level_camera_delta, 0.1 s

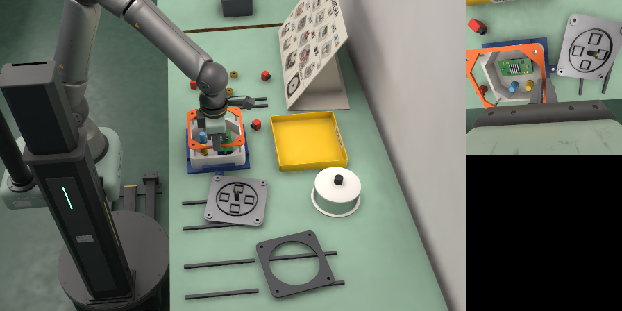R -72 1014 972, 0 100 0, 9 0 -100, 6. Base. Camera 1912, -2 74 68, 100 3 0

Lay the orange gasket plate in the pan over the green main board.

R500501500500500500494
